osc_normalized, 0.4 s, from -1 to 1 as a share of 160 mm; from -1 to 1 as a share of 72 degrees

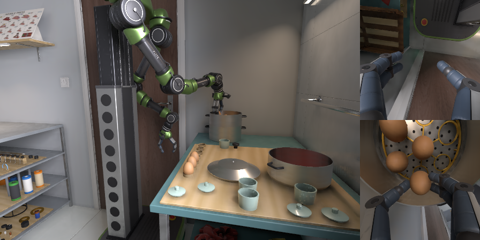R 440 307 968, -2 -4 -100, -39 -92 4, 33, tips 0 -26 145, 12 23 147, -12 25 146. L 108 220 711, 15 0 -99, -99 0 -15, 64, tips 0 41 145, 12 -40 146, -12 -40 146. Base. Camera 506 -1052 1163, -23 96 -18, 97 23 -1

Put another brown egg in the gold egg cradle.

[-0.001, -0.012, -0.151, 0.000, 0.000, 0.000, 0.72, 0.000, 0.000, 0.000, 0.000, 0.000, 0.000, 0.000, 0.000, 0.000, 0.000, 0.000, 0.000, 0.000, 0.000, 0.000, -0.02, 0.000, 0.000, 0.000, 0.000, 0.000, 0.000, 0.000, 0.000, 0.000, 0.000, 0.000, 0.000]
